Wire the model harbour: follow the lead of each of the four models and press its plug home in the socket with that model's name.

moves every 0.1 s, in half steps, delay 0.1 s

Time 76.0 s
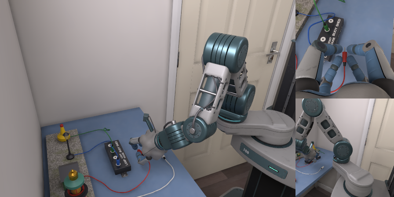C529 R496658429449569551584551516021t500480656i520500656m500519656r480500657e557552408

R459506475502448504500
R459510475502454506500
R463512479502462506500
R474514483502476504500
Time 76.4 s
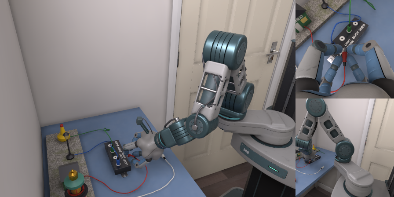C529 R488660423432566532573553544021t500480656i520500656m500519656r480500657e556554411

R484512490502488502500
R494508496500494502500
hold
hold
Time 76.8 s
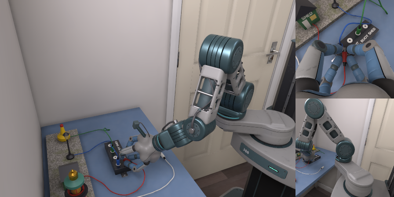C529 R485662422430565528569554548021t500480656i520500656m500519656r480500657e554555410

hold
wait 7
R500506502
R500510502500498500500
R500514502
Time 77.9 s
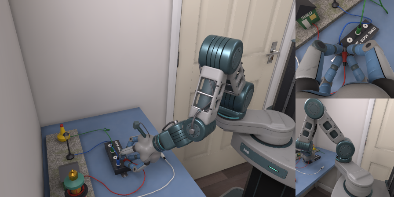C529 R485663422430565528569554549021t500480656i520500656m500519656r480500657e554556410

R500514502
R500510500
R500506500
Rt500499501i501500501m500500499r500500499
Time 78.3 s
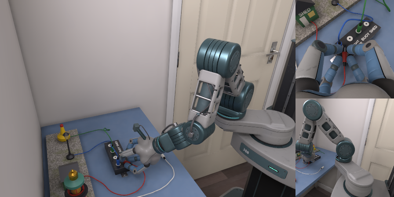C529 R485665422429565527569554549021t500480656i520500656m500519656r480500657e552558408

Rt500498501i503500501m500503501r498500500
R500498500t500497501i504500501m500504501r497500501
Ri503500501m500504501
Rm500503501r497500501
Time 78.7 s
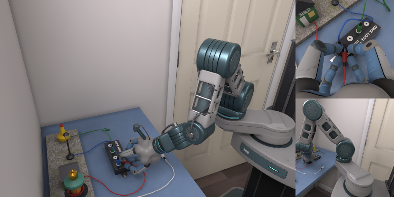C529 R485665422429565527569554549026t500477657i523500657m500522657r478500657e553558408

hold
R502502500m500503501
R506502500502500502500r497500501
R512506496502500506500
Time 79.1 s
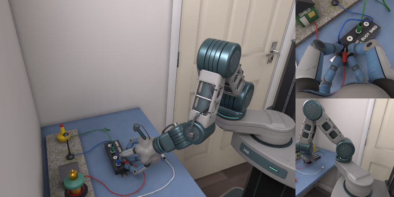C529 R486665422429565528568554549027t500477657i524500657m500522657r477500657e553558408

R514510494504502508500
R516514494504502508500m500501501r496500502
R514514494504502508500r498500501
R508508496502500506500m500499500r501500500
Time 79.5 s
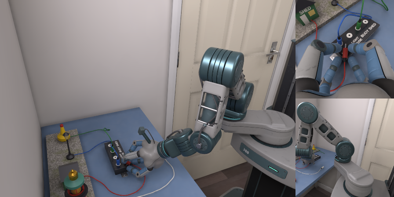C529 R489667421426560530566557550029t500477657i524500657m500525658r475500658e554563399

hold
R500500500
hold
hold
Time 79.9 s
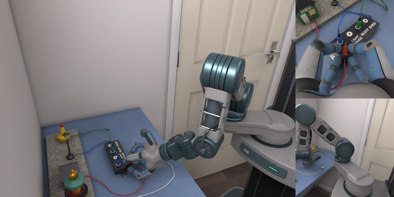C529 R489667421425559530565557550029t500477657i524500657m500524658r476500658e554565398

hold
R500500500500504500500t500502500i498500500m500497500r503500500
R500500500500508500500t500505500i496500500m500494500r505500500
Ri496500500r505500500
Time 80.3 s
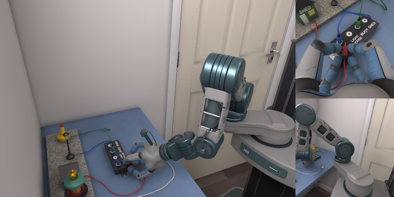C529 R489667421426559532566557548024t500479657i522500657m500522658r479500658e554565397

Rt500505500i496500500m500494500r505500500
Rt500505500i495500500m500494500r505500500
Rt500505500m500494500r505500500
Rt500505500i495500500m500494500r501500500
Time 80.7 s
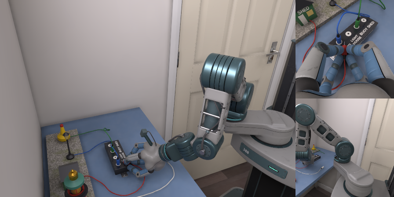C529 R489667421426559533567557548011t500485658i517500657m500515658r483500658e554565397

Rt500505500i495500500m500499499
Ri495500500
R500498500t500500499i495500500
R500496502i495500500
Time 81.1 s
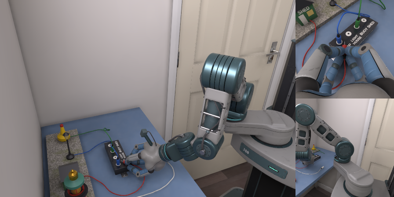C529 R489667421426559533567557548009t500488658i512500658m500516658r483500658e554564397

R502492502i494500499
R504484504498502500500t500502499i497500498m500497498r504500498
R506474510492506500500t500505498i493500496m500492497r509500496e515470534
R506468520474516501500t500508496i489500493m500488494r513500493e520456570
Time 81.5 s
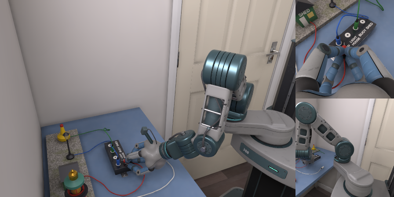C529 R490664422427560533567559545007t500489657i510500658m500514657r484500658e556561401

R503466528456528503500t500508496i488500493m500488494r513500493e524446601
R497468534446536503500e525450617
R493472534444538501500
R489478534444540499500
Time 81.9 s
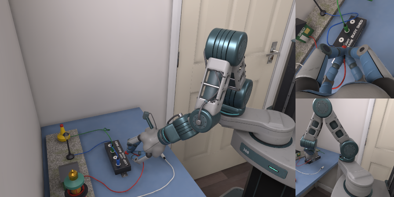C529 R490657428433569526572569505004t500490656i509500657m500513657r485500657e560550423

R487482534446544497500t500506497
R485484534446546497500
R483486534448546495500
R483488534450548493500
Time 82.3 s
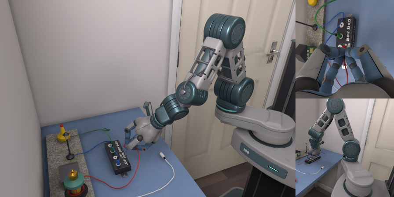C529 R487654435442579518567559455005t500490656i510500657m500513657r485500657e562545440

R481490534452550493500r512500494
R479490533454550491500
R477492533456552489500
R477494533456554487500
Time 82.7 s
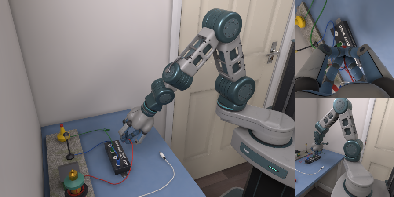C529 R483652442453588509545533417005t500490656i510500657m500513657r485500657e562544450

R475496531458554487500
R471498529462556485500
R469500527464556483500
R467504523466556483500
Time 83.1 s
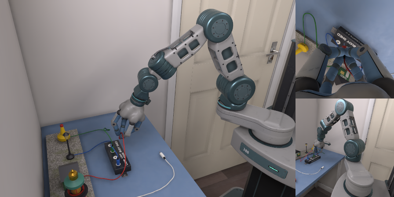C529 R477652448465594500508502400005t500490656i510500657m500513657r485500657e556547456

R465506523468556483500
R462508515472552483500
R462508507478542485500
R468510501488526490500
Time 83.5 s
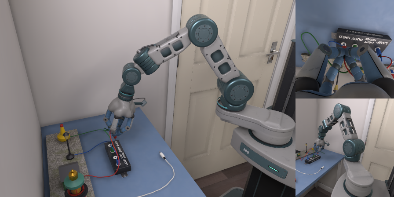C529 R470654451476597491470484406005t500490656i510500657m500513657r485500657e547552459

R476510497494512496500
R486506496
hold
hold
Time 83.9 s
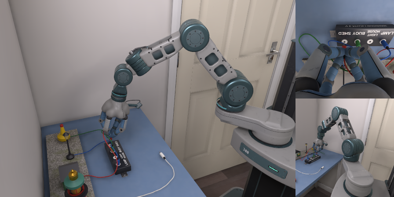C529 R466655451477597490464482408005t500490656i510500657m500513657r485500657e543555459

hold
hold
hold
R502502500496500508500
R504506500490500518500
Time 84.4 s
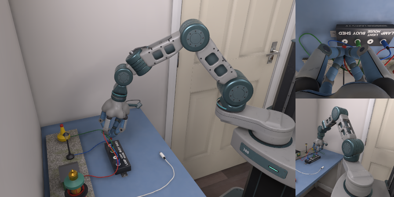C529 R466655450475596489465480408005t500490656i510500657m500513657r485500657e544554459

R506510502489500522500
R506512502488500520500
R504512500492500514500
R504512500496500508500
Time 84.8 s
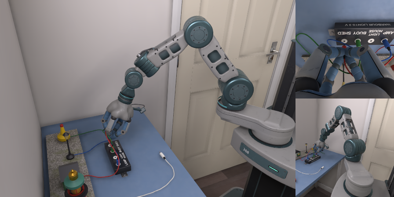C529 R467658451462591482468469410005t500490656i510500657m500513657r485500657e547553463

R502508498
hold
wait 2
R498504500
R498506500
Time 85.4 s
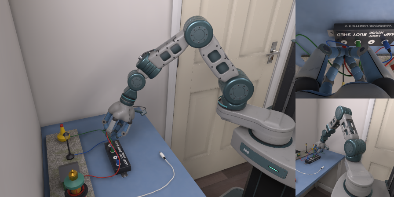C529 R467659450461590481469468410005t500490656i510500657m500513657r485500657e547553464

R498506500
R500506500
R500506500
hold
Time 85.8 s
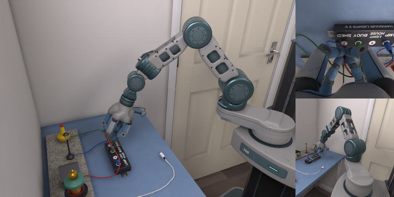C529 R467660450460590481469468410005t500490656i510500657m500513657r485500657e546554464

hold
R500506500
R500510500
R500514500
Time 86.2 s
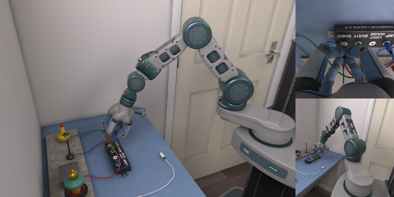C529 R467661450460590481469468410005t500490656i510500657m500513657r485500657e546554464

R500518500
R500520500
R502522500
R502524500
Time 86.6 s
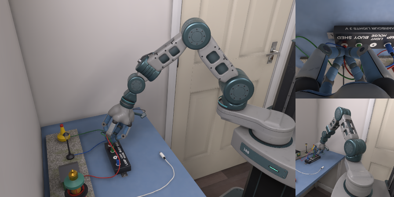C529 R467662450459589481469467410004t500490656i509500657m500513657r485500657e545555464

R502526500
R502526500
hold
Rt500505498i491500495m500491495r510500495
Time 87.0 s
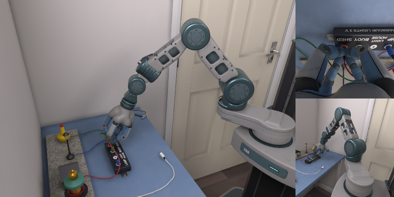C529 R467663450459589481470467411005t500490656i510500657m500513656r485500657e544555464

Ri490500495m500490495r511500495
Rt500506497i489500494m500489495r512500494
R500512500
R500506500
R500502500t500501498i495500496m500495496r506500496
R500500500t500491500i507500499m500505499r496500499
R500498500t500485501i515500500m500512500r490500500
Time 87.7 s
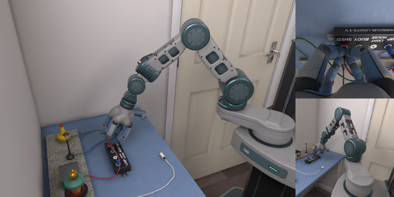C529 R467663450460590481469468410006t500489656i510500657m500514656r485500657e545555464

Ri515500501m500513501r489500501
R500496498m500510502
Ri506500501m500504501
Rt500499500r499500500
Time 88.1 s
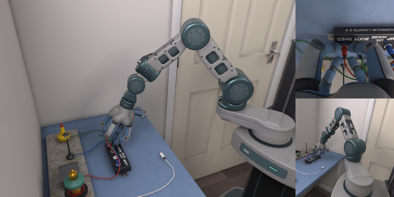C529 R467663450461590482469468411033t500475657i525500657m500526657r474500657e545555464

R500498500
hold
hold
hold
R508486502e514496508
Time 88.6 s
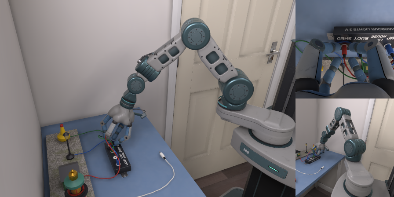C529 R467662450461590482469468410033t500474657i526500657m500526657r474500657e545555464

R518470504
R538452505508492502500
R554446501518484504500
R560456495530474505500
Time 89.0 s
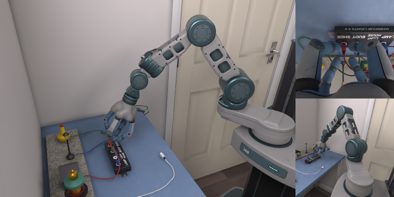C529 R472655451460590484473471408034t500474657i527500657m500526657r474500657e555548464

R558472491540466507500
R554488487546462505500
R552494485548462501500
R550498485548462499500
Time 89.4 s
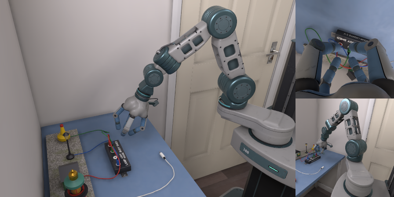C529 R484650450458591500497498400034t500474657i527500657m500526657r474500657e566542457

R550502485548462497500
R548506483548462493500
R548508483550462491500
R548510483550464489500
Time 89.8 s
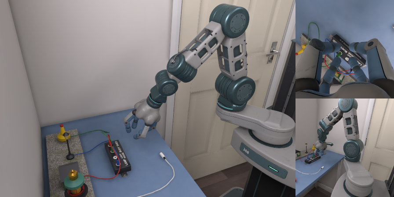C529 R495650447458589519525531408034t500474657i527500657m500526657r474500657e570541449

R546512485548464487500
R546514485548466483500e491514450
R546514485548466481500e491522450
R546514487548468479500e491522438
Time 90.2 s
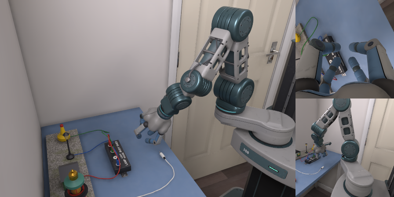C529 R505652445459583538551556434034t500474657i527500657m500526657r474500657e568543438

R546518485547468477500e490524426
R544522485545470473500e490530426
R542522489545472473500e494532424
R536522491539476473500
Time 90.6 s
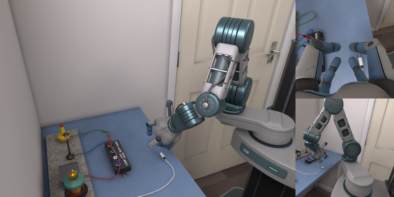C529 R514656442462574556573561470034t500474657i527500657m500526657r474500657e567550422

R528526491533480475500
R518524496522488483500
R512522498512494492500
hold
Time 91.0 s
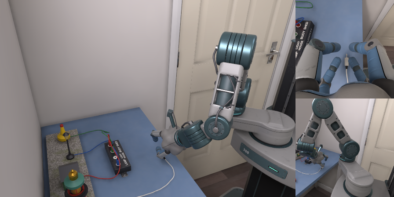C529 R520661441464566566584554492034t500474657i527500657m500526657r474500657e565556411

hold
hold
hold
R500508500
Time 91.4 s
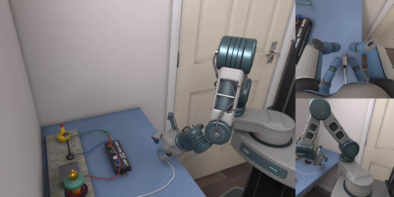C529 R520662441464565567584554493034t500474657i527500657m500526657r474500657e565556410

R500518500
R500530498
R500538498500502500500
R500534498
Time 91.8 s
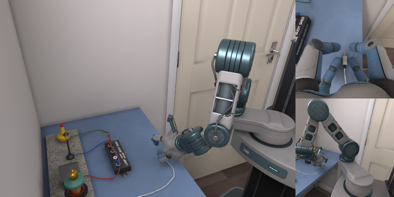C529 R520666441464565567584554493034t500474657i527500657m500526657r474500657e563560406

R500526500
R500516500
R500512500
R500508500
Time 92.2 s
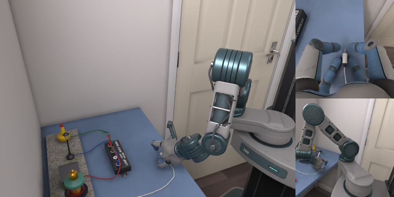C529 R520671441465565567584554492033t500474657i527500657m500526657r474500657e561563404

R500508500r499500501
Rr497500502
Rm500504502
Rm500505502r495500502
Rm500506503r494500503
Rt500505500i494500500m500499502r501500502
Ri495500499m500499501r501500501
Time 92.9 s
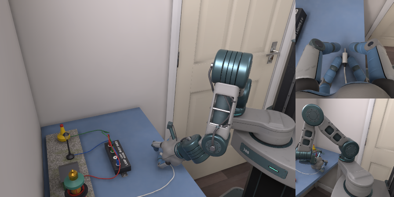C529 R520672441464565567584554492030t500474657i527500657m500523656r477500656e561564403

R498506500498502500500t500503499i495500498m500498499r503500499
Rt500502499i496500498m500498499r502500499
R500504502500500500500t500502499i496500499m500498499r503500499
R500504500m500498500
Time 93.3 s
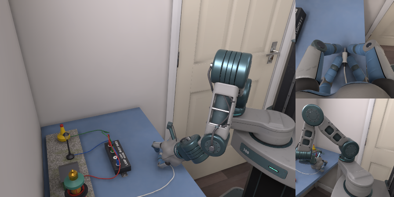C529 R520672441465566567584554491022t500479656i520500656m500520655r480500656e561564404

Rr502500500
R500504502
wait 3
R500500502
R500494500
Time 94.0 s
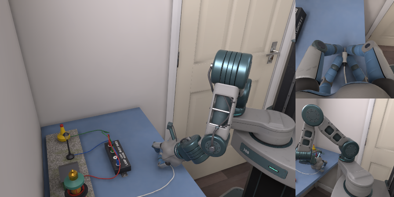C529 R520672441465566567584554491020t500480656i518500656m500519656r481500656e561564403

R496482500
R492472494500498498500
R476462483500486498500
R459458473498474498500e517470534
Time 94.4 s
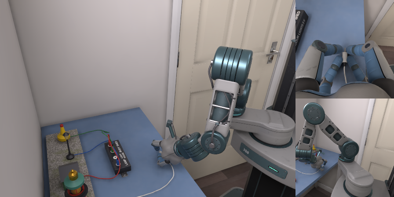C529 R519668440464566566585553493021t500480656i518500656m500520656r480500657e562560406

R449464465498464498500
R441472463498460500500
R437482461498460500500
R437488461498460500500
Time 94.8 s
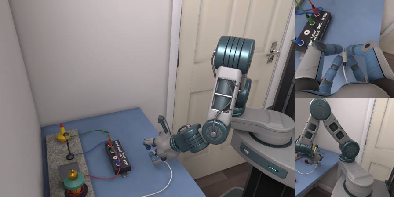C529 R507661432449568554584552514021t500480656i518500656m500520656r480500657e563555412

R435494466500458502500
R435498466502458504500
R439504471502462504500
R447508479500468504500
